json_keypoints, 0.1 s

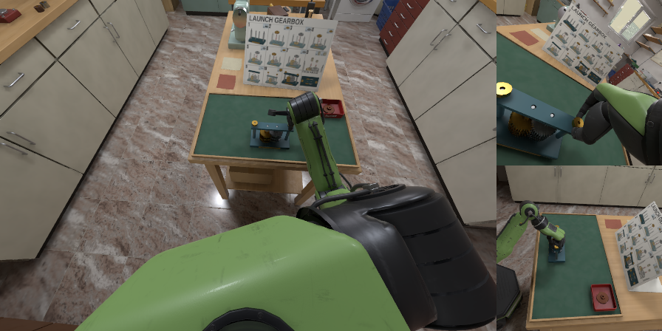R 485 -305 127, 1 -6 -100, 85 -52 4, 8, tips 14 31 124, 15 64 125, 7 43 68, -10 40 60. Base. Camera 111 -18 639, 43 -13 -89, -29 -96 0
{"arm": {"points": [484.2, -297.6, 246.6, 472.9, -297.8, 126.3, 496.8, -312.5, 127.4], "thumb": [13.6, 30.5, 123.7], "index": [15.1, 63.7, 125.1], "middle": [6.8, 43.4, 68.2], "ring": [-9.8, 40.3, 59.8]}, "base": [0.0, 0.0, 0.000]}

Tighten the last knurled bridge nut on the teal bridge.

{"arm": {"points": [458.7, -321.1, 243.5, 477.6, -297.9, 126.9, 489.3, -314.1, 127.3], "thumb": [16.3, 45.3, 119.2], "index": [18.3, 47.6, 119.4], "middle": [6.8, 43.3, 65.7], "ring": [-9.8, 40.8, 57.8]}, "base": [0.0, -0.1, 0.000]}
